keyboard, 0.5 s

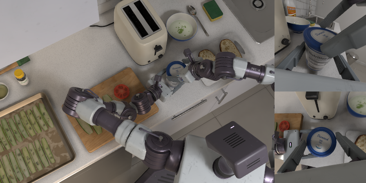R 217 1429 646, -44 82 37, 64 0 77, 96. L 219 1486 646, 70 22 68, 70 0 -72, 82. Camera 1551, 3 93 36, 100 -3 0

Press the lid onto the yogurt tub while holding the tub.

R> d4 r10 s4 z8 L> x6
